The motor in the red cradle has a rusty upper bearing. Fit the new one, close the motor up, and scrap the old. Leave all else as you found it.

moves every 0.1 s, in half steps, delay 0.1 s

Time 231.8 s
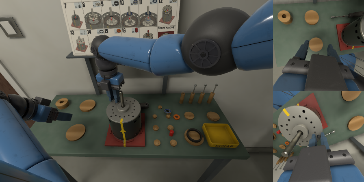C539 R465595352500600500410500543018e523519300 L414598335520582554594500466066e463563253

R500500500500610500500
R500500500500608500500
R502500500500608500500
R502498500500610500500
R500500498500608500500
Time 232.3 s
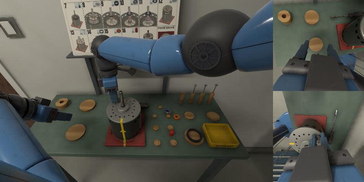C539 R465595352500600500482500598018e524519300 L414598335520582554594500466066e463563253

R500500498500608500500
R500498500500608500500
R500498500500608500500
R500500500500608500500
R502500500500608500500
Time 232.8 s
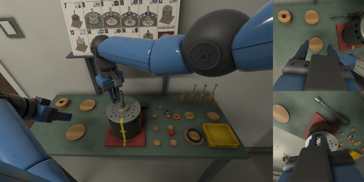C539 R465595352500600500582500557018e524519300 L414598335520582554594500466066e463563253

R500498500500610500500
R500500500500610500500
R500500500500600500482
R500498500500562502500
R500498500500522502500
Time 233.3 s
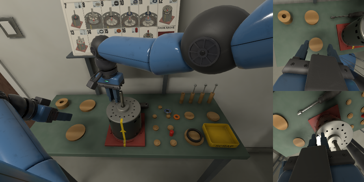C539 R465595352501600500595499469018e523518301 L414598335520582554594500466066e463563253

hold
hold
hold
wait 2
R502500500500452498500
R502500500500406498500
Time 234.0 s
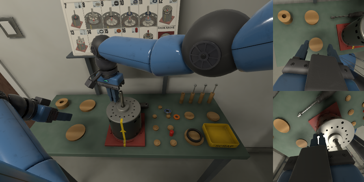C539 R465595352500600500592500460009e524519300 L414598335520582554594500466066e463563253

R502500500500392500500
R502500500500392500500
R500500500500392500500
R500500498500390500500
R500500498500390500500
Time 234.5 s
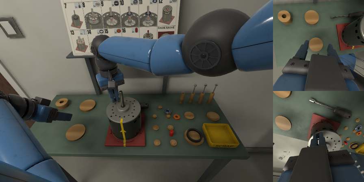C539 R465595352500600500584500554009e524519300 L414598335520582554594500466066e463563253

R500498500500394500500
R500494500500410500500
R500490500500430500500
R502494500500460500500
hold
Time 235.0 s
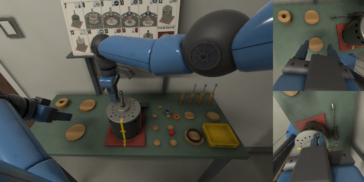C539 R465594352500600500515500599009e524519300 L414598335520582554594500466066e463563253

R500500500502498500500
hold
R500498498500500500500
hold
hold
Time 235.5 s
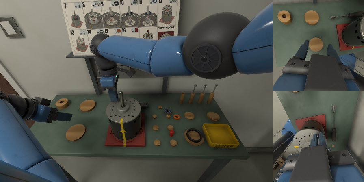C539 R465594352500600500503500600009e524520300 L414598335520582554594500466066e463563253

R500484500
R500466500
R500450500
R500440500
R502436500
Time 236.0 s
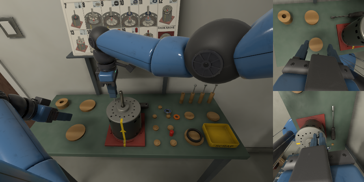C539 R465587352500600500503500600009e525522299 L414598335520582554594500466066e463563253

R502434500
R500434500
R500438500
R500448498
R500460498
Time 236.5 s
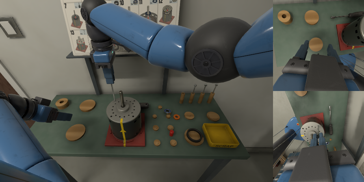C539 R465569352500600500503500600009e525521299 L414598335520582554594500466066e463563253

R500478500
hold
hold
hold
hold
R507498507507500507500
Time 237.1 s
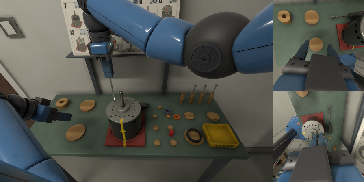C539 R465564352500600500503500600009e524520300 L414598335520582554594500466066e463563253

R518498516514500514500
R544498526519500518500
R571496532519500518500 L502498500
R591498532516500512500
R602498524513500508500
